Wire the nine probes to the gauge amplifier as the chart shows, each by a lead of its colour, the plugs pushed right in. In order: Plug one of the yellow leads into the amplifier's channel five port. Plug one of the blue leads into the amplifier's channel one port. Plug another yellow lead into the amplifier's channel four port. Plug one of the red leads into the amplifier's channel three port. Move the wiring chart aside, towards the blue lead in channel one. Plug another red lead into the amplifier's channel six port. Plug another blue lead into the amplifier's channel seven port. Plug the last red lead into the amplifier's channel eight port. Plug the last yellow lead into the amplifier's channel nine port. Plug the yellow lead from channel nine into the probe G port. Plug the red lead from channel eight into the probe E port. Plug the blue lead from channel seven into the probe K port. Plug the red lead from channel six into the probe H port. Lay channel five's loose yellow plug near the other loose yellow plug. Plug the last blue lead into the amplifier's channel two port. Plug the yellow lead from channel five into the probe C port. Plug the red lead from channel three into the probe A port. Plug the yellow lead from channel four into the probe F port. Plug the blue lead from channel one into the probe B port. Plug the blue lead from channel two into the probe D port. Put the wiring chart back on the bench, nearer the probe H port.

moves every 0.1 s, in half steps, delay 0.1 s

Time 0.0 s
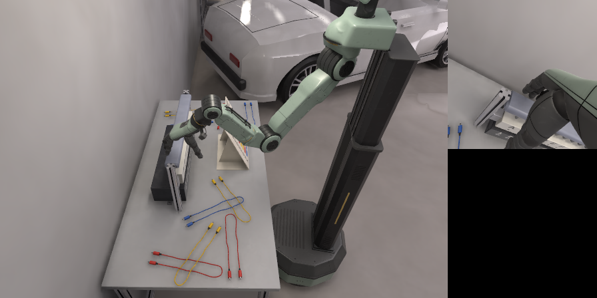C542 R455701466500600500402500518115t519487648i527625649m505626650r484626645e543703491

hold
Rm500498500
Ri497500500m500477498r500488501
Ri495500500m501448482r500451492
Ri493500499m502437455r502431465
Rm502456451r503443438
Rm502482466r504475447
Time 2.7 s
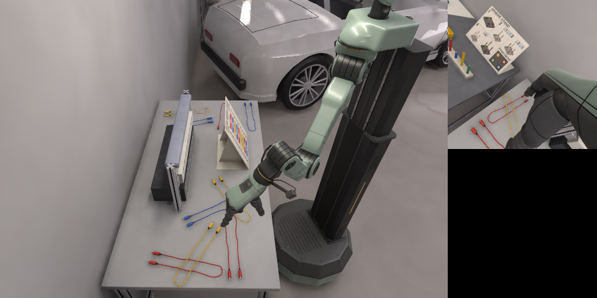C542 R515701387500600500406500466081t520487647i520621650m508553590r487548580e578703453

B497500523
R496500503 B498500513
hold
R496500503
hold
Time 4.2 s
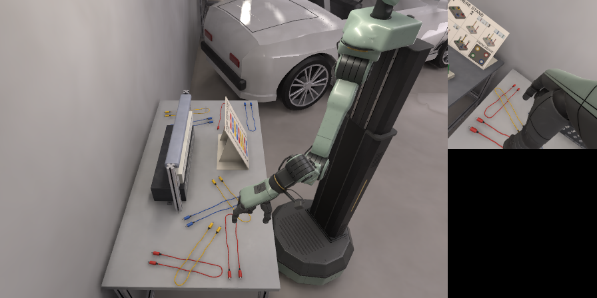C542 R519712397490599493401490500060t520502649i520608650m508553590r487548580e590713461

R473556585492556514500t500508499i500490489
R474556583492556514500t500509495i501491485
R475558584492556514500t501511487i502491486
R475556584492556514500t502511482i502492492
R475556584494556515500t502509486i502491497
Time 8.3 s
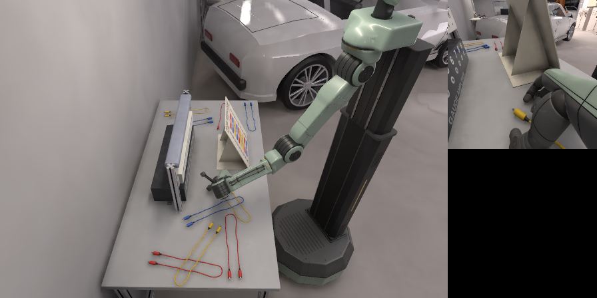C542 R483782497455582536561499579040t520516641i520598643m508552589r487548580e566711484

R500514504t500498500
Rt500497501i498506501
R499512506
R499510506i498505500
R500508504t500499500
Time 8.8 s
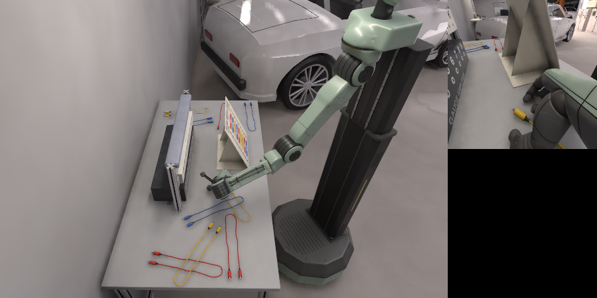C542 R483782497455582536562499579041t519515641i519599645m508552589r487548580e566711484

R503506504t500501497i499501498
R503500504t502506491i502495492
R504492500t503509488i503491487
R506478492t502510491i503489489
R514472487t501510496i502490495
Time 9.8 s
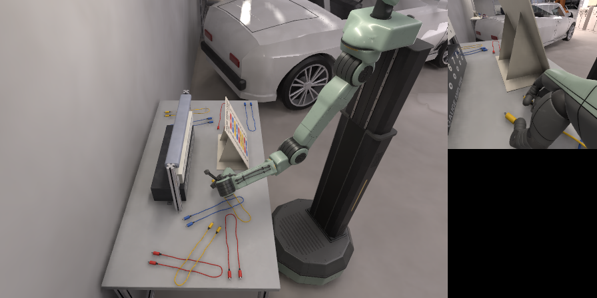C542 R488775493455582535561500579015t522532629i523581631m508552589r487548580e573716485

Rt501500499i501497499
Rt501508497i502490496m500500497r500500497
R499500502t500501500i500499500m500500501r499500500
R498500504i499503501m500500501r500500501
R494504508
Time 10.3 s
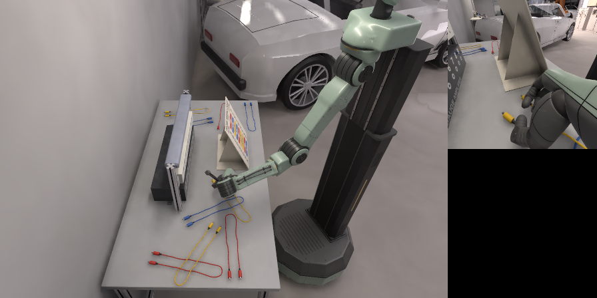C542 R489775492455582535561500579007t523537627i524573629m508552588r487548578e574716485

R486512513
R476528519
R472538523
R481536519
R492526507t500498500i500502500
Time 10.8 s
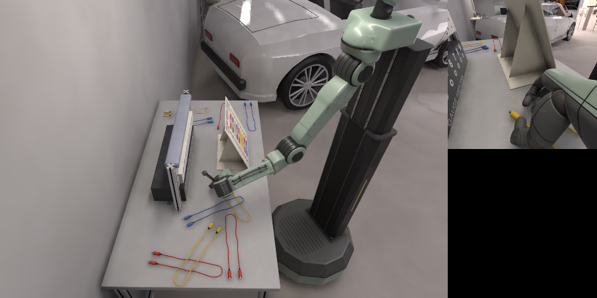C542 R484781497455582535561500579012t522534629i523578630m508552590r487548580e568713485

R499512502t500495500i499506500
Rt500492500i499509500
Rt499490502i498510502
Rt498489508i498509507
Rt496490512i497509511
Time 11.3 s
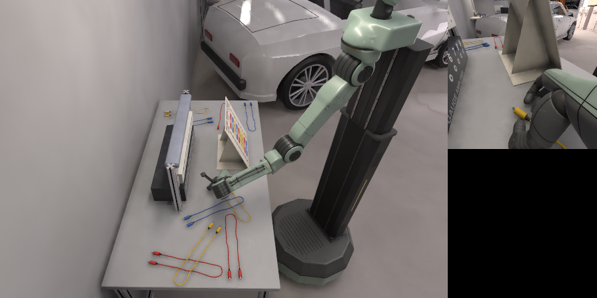C542 R483784498455582535561500579025t522526629i522588631m508552590r487548580e567712485

Ri498506509
Rt500496505
Rt498496502i499505503
Rt498496501i499507502
Rt495497500i499508502
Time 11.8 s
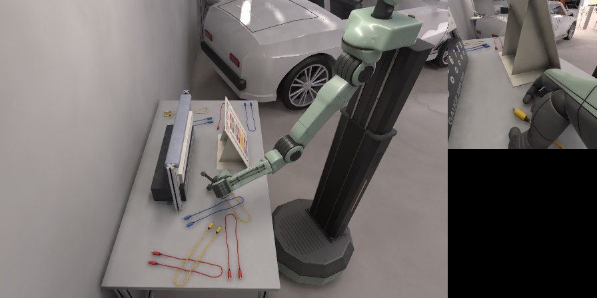C542 R483783497454582535561500579036t521518641i520593642m508552590r487548580e567712485

Rt496496500i499508502
R501510503t496495500i498508502
R501508503i498508502
R501508503t497497500
R501508503i498507500
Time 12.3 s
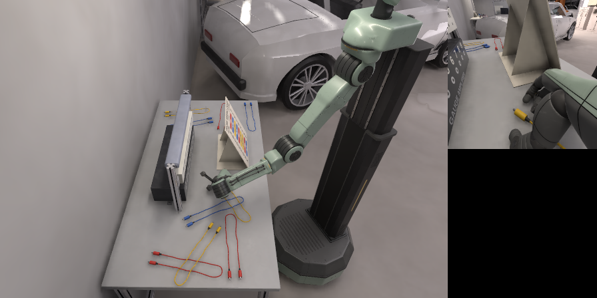C542 R483782497454582536561500579040t519515641i520596643m508552590r487548580e567712485

R501506503t500502497i499502498
R501500503t503507491i501496492
R504490500t504510489i502490488
R508476493t503510492i503489490
R514472487t501510496i502490495
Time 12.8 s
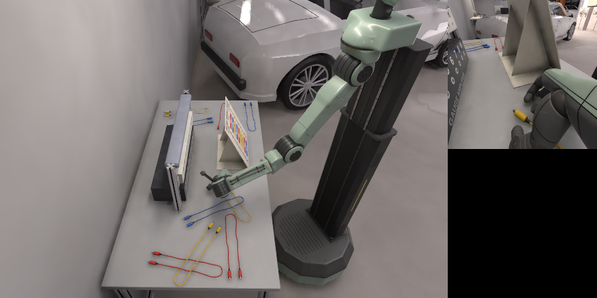C542 R483781498455582535561500579032t521522632i521593635m508552590r487548580e568713485

R518476483t500508499i501490499
R522482480i500495500
R518488483i500496500
R513494489t501500500i500498500
R506496494t500501500
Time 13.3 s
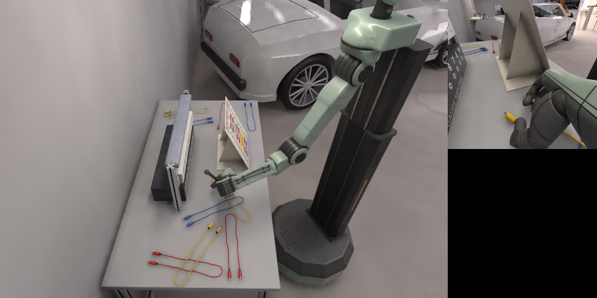C542 R488775493455582535561500579015t522533629i523580631m508552590r487548580e573716485

Rt501501499i501496499
R499500502t501508497i502490496m500500497r500500497
Rt500500499i500499500m500501500r499500500
R499502502t499499501i499504501m500500501r500500501
R494508506
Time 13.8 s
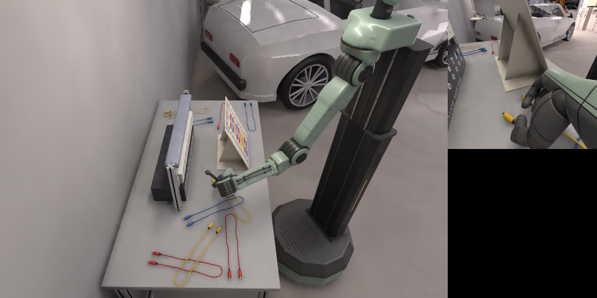C542 R489775493455582535561500579006t523537627i524573629m508553588r487548578e574716485

R485516510t500499501
R474532518
R472546523
R479542518
R490528506
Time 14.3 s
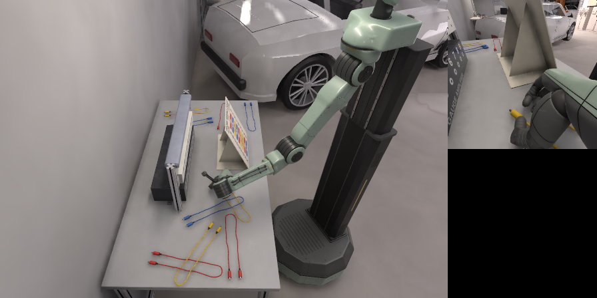C542 R484782497455582535561500579012t522534629i523578630m508552590r487548580e568713485

R497514501
R500508500
hold
Rt500503500i500497500
Rt500505500i501495500
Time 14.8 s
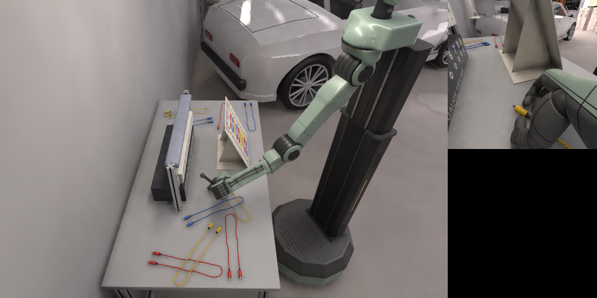C542 R482785497455582535561499579012t522534629i523578630m508552590r487548580e565710484

hold
Ri501495500
Ri500495500
Rt500501500i500495500
Rt500502500i500498500
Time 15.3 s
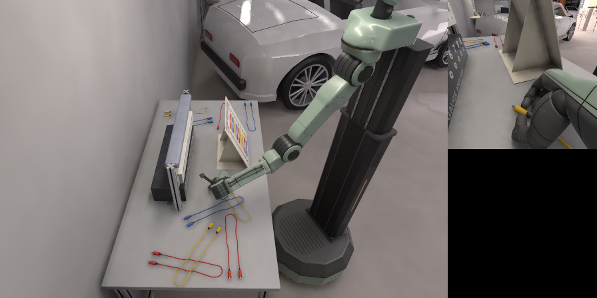C542 R482785497456583535561499579004t522539629i524572631m508552590r487548580e565710484

Rt500502498i500497498m500500499r500500499
Rt501509495i502491495m500500497r500500497
Rt502515492i503485491m500500496r500500496
Rt502515492i503485491m500500496
Rt502517492i503483491m500500496r500500496
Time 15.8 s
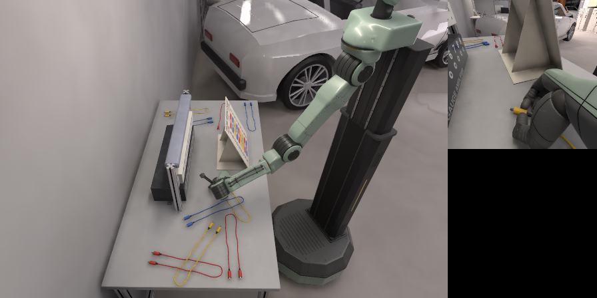C542 R483785497456583535561499579000t523541627i525568630m508552587r486549578e565710484

Ri503483491m500500496
R500504500m500500496r500500497
R500500500i502483489m500500496r500501497
R500494500
R501480498m500500497r500501497
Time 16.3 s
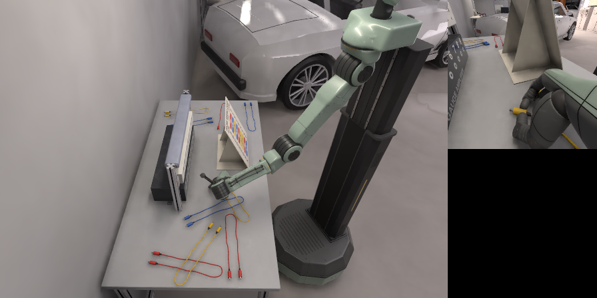C542 R482785497455582535561500579000t522542628i525568631m508553580r486549573e565711484

R504460497t502513494i503486492m500501497r500501497
R508448498t502509496i502490494m500501497r500501497
R510446494t501508497i501491495m500501498r500501497
R510456494t501510496i501490494r500501498
R506470494t502512494i503488493
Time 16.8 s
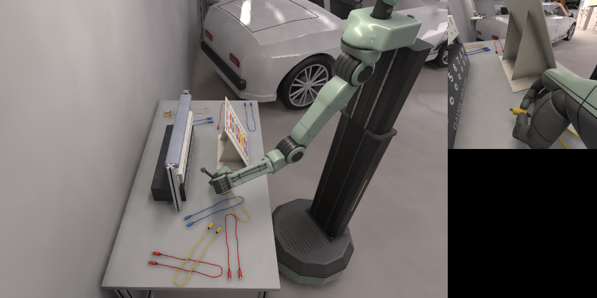C542 R484775497455582535561500579000t522541628i524568631m508554576r486551568e570714486

R504484497t502514493i503486492
R501494498t502513494i502487492
R500498500t501509496i499491494m500501499r500501499
Rt501507497i499492495
hold
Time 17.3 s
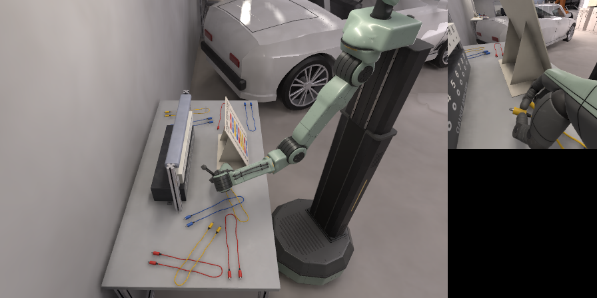C542 R485770496455582535561500579000t522541628i525568631m508554575r486552567e571715486

Rm500500501r500500501
R497498501501498498500
R492492502501494498500
R478482507505486496500
R464470513508476493500
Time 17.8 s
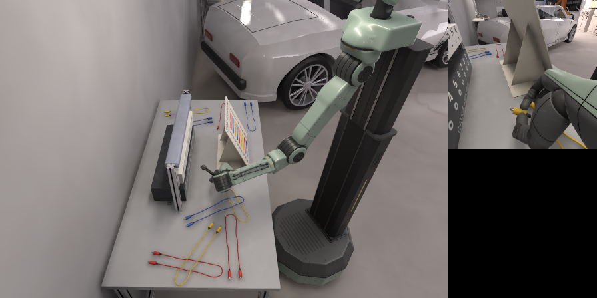C542 R484769496455582535560499580001t522541628i524568631m508555575r486552567e571715486

R449460516511468492500
R440452515513462489500t502508496
R440454515513464489500t502510495i502490494m500499500r500499500
R448464517514468491500t502512494i502488493
R460482529512472495500t502514493i503486492
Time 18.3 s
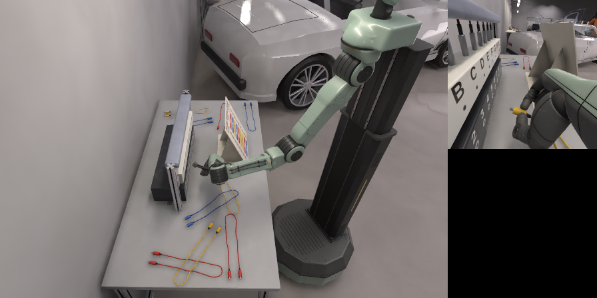C542 R470759500453584529533486593001t523541628i525568631m508554576r486552567e569714487

R472502544509476496500t502516492i503485490
R482520563508480498500t503518491i504483489
R493536578508482498500
R500546581506484497500t503519490i503481488
R505550580505486498500
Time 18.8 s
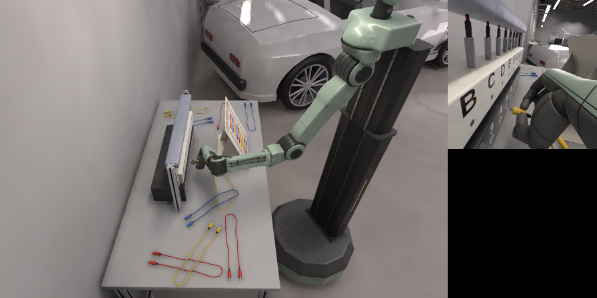C542 R462761514452584526510476596000t522541629i524568631m508554576r486551567e572718495

R504548565504490500500
R494544545503492499500
R484536526
R481526510
R487514502
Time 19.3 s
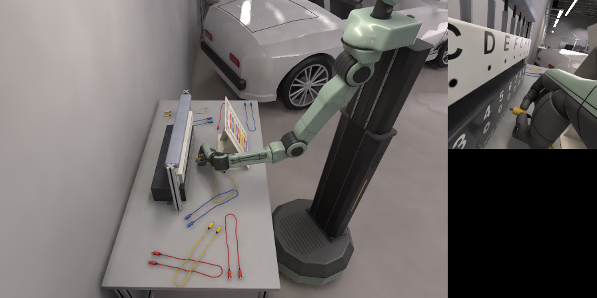C542 R461773529452584524501473596000t522541629i524567631m508554576r486551567e575720501

R496506500t503518491i504483489
Rt502516492i503485490
Rt502511495i502488493m500501499r500501499
Rt502509496i502491495
hold
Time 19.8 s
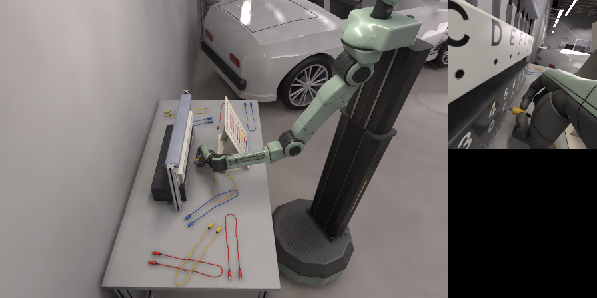C542 R459775529451584524501473596000t523541629i525567631m508554575r486552567e573719501

Ri502491495
hold
hold
hold
hold
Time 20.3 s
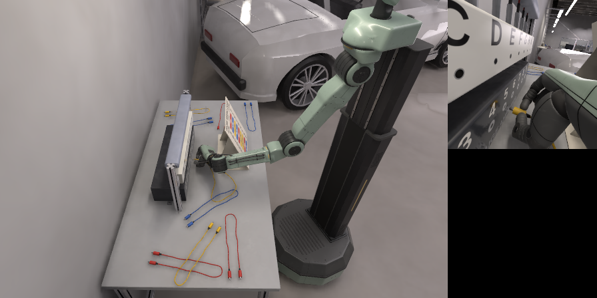C542 R459775529451584524501473596001t523541629i525567631m508555575r486552566e573719501

hold
hold
R496498503
R492500502
R490500502
R493500501
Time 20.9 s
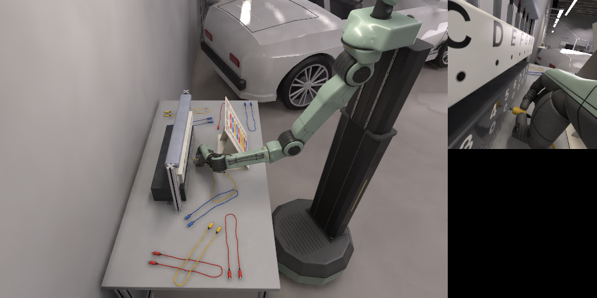C542 R458775529451584524501473596001t523541629i525567631m508555575r486552566e572718501

R494500499
R494500499
R491498500
R493498501
R496500500
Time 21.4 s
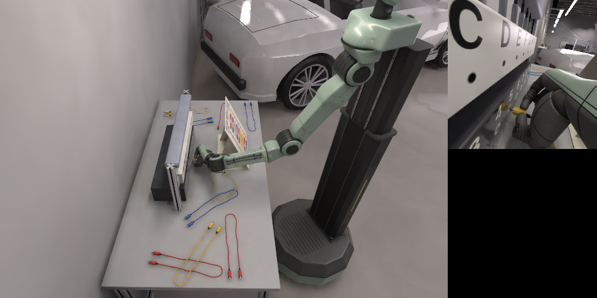C542 R456775529451584525501473596001t523541629i525567631m508555575r486552566e570717501

Rt502511495i502489493m500499501r500499501
Rt502513494i502487492
Rt503515493i503485491
Rt503517492i504484490
Rt503519490i504482488
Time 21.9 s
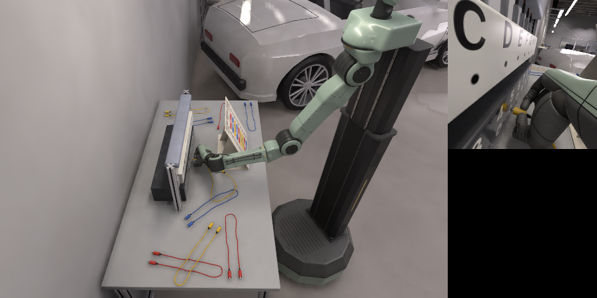C542 R456775529451584525501473596000t522541629i524567631m508554576r486552567e569717501

R498498499
R498496499
R495494497
R490494497
R488496498
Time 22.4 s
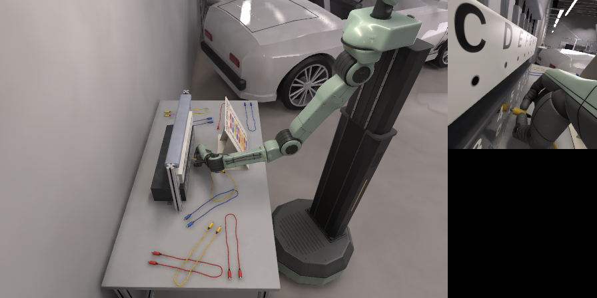C542 R456774529452584525501473596000t522541629i525567631m508554576r486551567e569717501

R488496498
R486496497502498501500
R484496496
R481496497
R481498497
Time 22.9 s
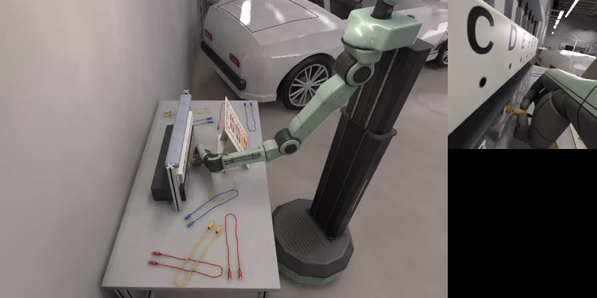C542 R454774529452584525501472596000t521542629i525568631m508554576r486551567e567716500

hold
hold
R496498498
R503498499
hold
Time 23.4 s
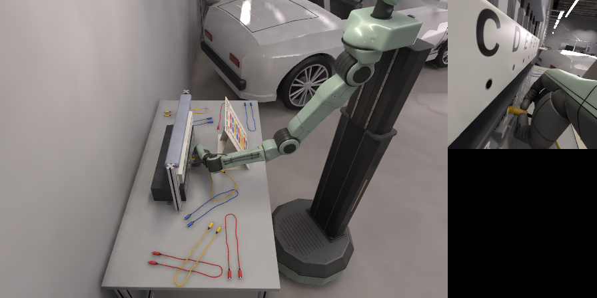C542 R454774529451584525501472596000t521542629i525568631m508554576r486551567e567715500

R503498499
R503498499t505515493i503484490
hold
Rt503512494i502487492
R501500498t500504498i500495497
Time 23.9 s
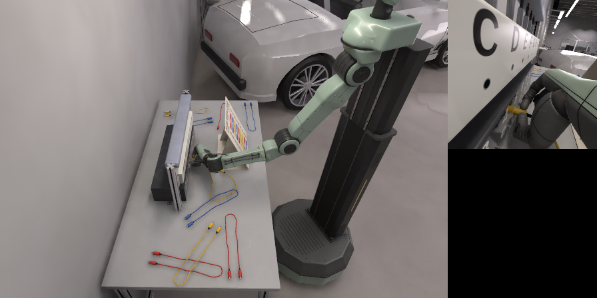C542 R454774529451584525501472596000t522542629i526567632m508554576r486551567e567716500

Rt499500500i500501500
Rt499499500
R503500499i500501500
R510494498t500498500i500501500
R519486499t500496500i500503500
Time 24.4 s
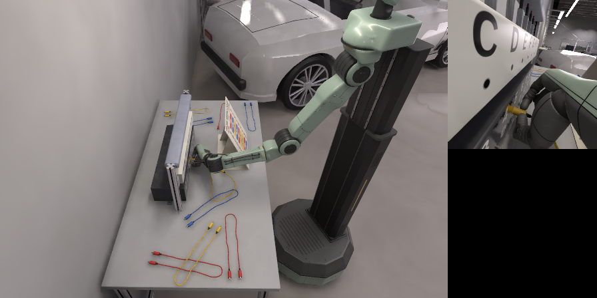C542 R454774529451584525501472596002t522541629i525569632m508554576r486551567e568716500

R532474492i499506499m500499504r500499503
R542466481497498501500t500501499i499502499m500499507r500499506
R538466459496494500500t500499499i499503499m500500507r500499506
R528470438493490501500t500495500i499505500m500500507r500499507
R522478421491486500500t501495500m500500507r500499506
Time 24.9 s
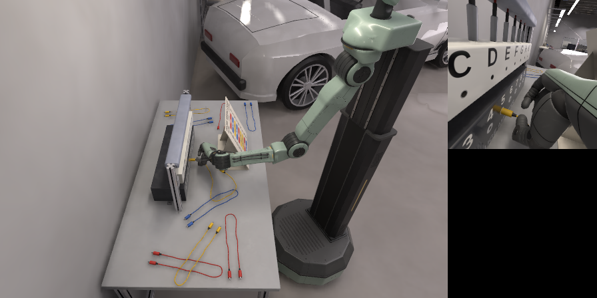C542 R463767524451584522498474597006t522538628i524573631m508553582r486550573e579722501

R518486410489482499500m500499504r500499505
R519494406488480501500m500500502
R519502406487480500500m500500501
R519510406487480500500
R516516406486480501500m500500501
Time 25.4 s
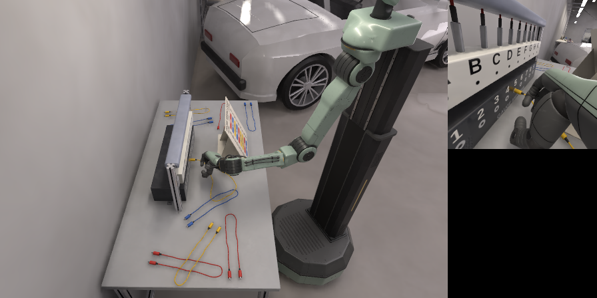C542 R468764499448585505483484597013t522534628i523578631m508552588r486549580e587725497

R516520406484480500500
R515518408484478500500
R508518409485476499500
R496518410483476498500
R474514416483476498500
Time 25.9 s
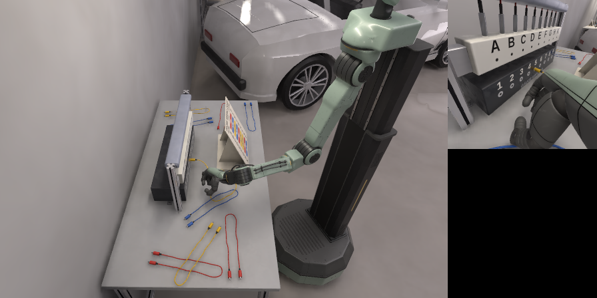C542 R472768472449585483464497593013t523534628i523579631m508552589r486549580e592726495

R455510426483476498500
R450512441486480497500
R452514459489486499500
R466516475494492499500
R482516488
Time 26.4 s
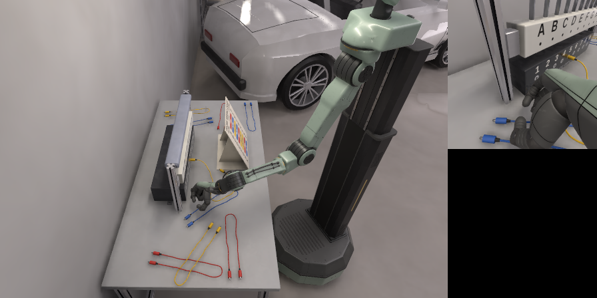C542 R462772452456582463447509584013t523534628i523579631m508552589r486549580e583722490

R493510496
R498502499
hold
hold
R494508494
R486518488500498500500
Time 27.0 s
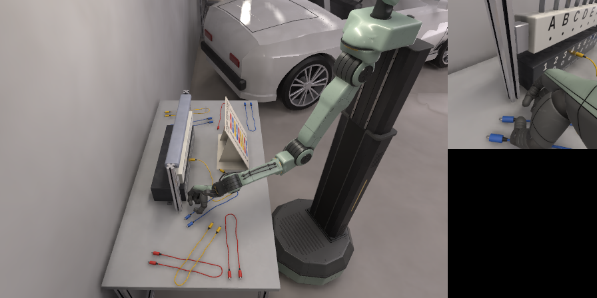C542 R460775450457582462446510583013t523534628i523579631m508552589r486549580e580720488

R476534481
R472544476
R480540482
R492528494
R500514500
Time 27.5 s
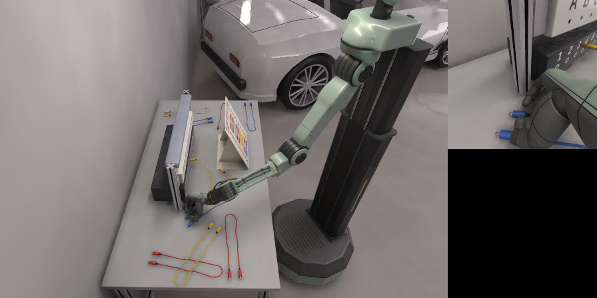C542 R454784445457582461445510583013t523534628i523579631m508552589r486549580e572715484

R503510499
Rt500503500i501496499
R502510501497500501500t500505500i501494499
Ri501495500
R503510499i500495500
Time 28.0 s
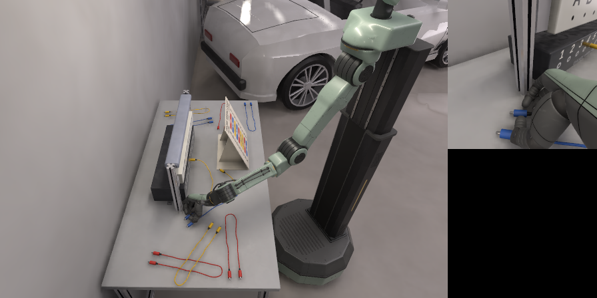C542 R454785445457582462445509583009t523536629i524575630m508552589r486549579e571714483

Ri500495500
Rt500502500i501495500r501500500
Rt500502500i501495500
Rt500504500i501495500
Rt500503499i500497499
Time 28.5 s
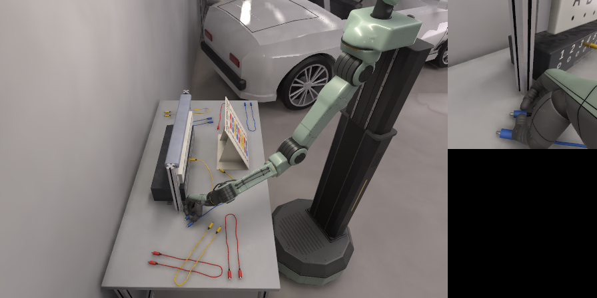C542 R454784445457582462444509583001t523539629i525568631m508552589r486549580e571714483

Rt501511495i502490494m500500497r500500497
Rt502518491i503484490m500500496r500500496
Rt502520489i504481487m500500496
Rm500500496r500500496
Rt502520489i504481488m500500496
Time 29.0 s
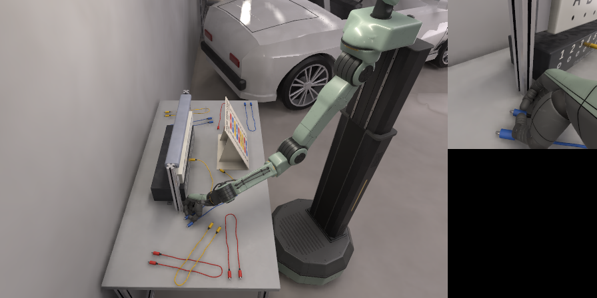C542 R454785445457582462444509583000t523541629i525567631m508552585r486549576e571714483

Rm500500496r500500497
Rm500500496r500501497
hold
Rm500500497r500501497
hold
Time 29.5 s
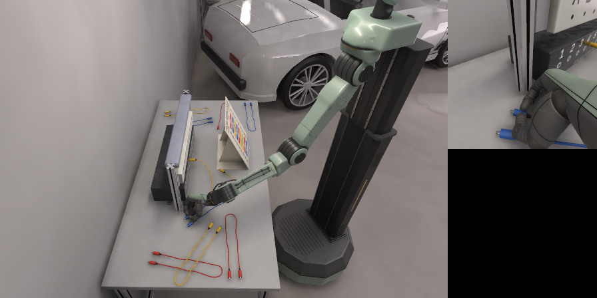C542 R454785445457581461444510583000t523541629i524567631m508553579r486550572e571714483

R501508498m500501497r500501497
R500502500
R502496501
R502480501
R504460502t501516491i504484490m500501499r500501499
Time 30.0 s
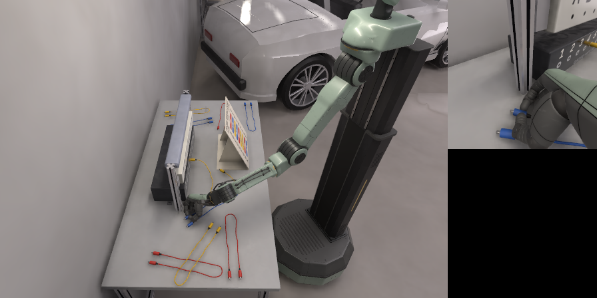C542 R454785445457582461445510583000t523541629i524567632m508554576r486551568e572715483

R506448506t500512494i502488493r500501498
R509446509t500511495i502489494r500501499
R507454508t500513493i503487492
R506472506t501515492i503486491
R503484504t501516491i503484489m500500501
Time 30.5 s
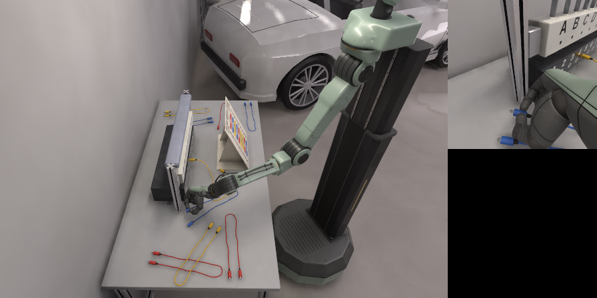C542 R456772447457581461445510583001t523541629i525567632m508554575r486552567e576718486

Rt501512494i500487492m500499500
R500500500t500509496i500490494
hold
hold
Rt501510495m500501501
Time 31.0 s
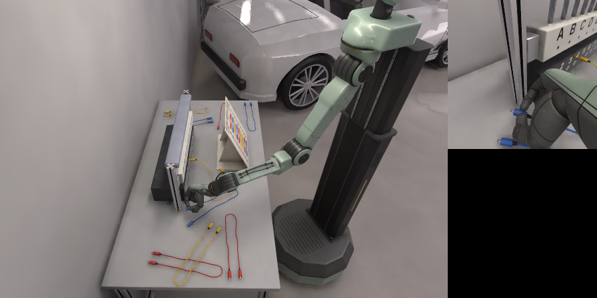C542 R456770447457581461445510583000t522541629i524567632m508554575r486552567e577718486

R502500501
R509500505498504499500
R518502509496510495500
R530502520492516494500
R539500534489524492500
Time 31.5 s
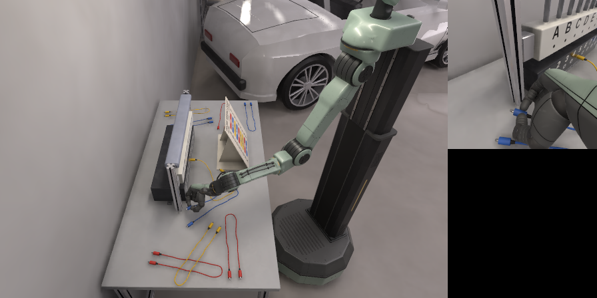C542 R458770448457581461448513584001t522541629i524567632m508555576r486552567e578719487

R534500552488532489500t501511495i502489493r500500501
R524498570489536487500t502513494i503487492
R510498583487538486500t502515493i503486491
R500498589489540487500t502516491i503484489
R493498580490536488500t502518491i501482488
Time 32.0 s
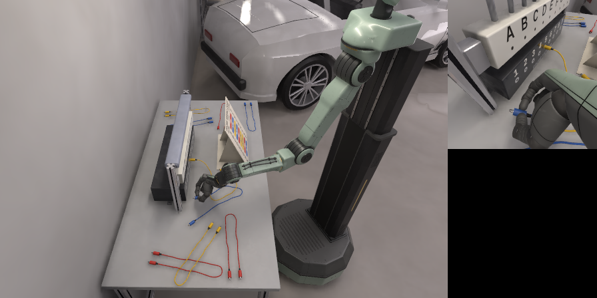C542 R466770464454581465477527594000t522541629i527567632m508555576r486552568e581721492

R488502566491528491500t502519489i502481486
R479512543495518493500
R473520524497510496500t502518490i503482488
R474520511501506498500t503519490i503481487
R482516504t503520489
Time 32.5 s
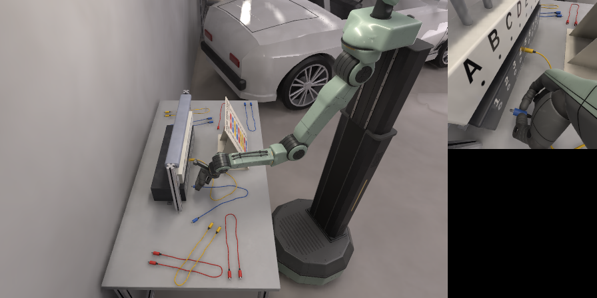C542 R461772480452582470501535594000t522541629i525567632m508555576r486552568e574718494

R491506500
Rt503518490i503482488
Rt502514493i502486491m500500499r500500499
Rt502509495i502490493
hold
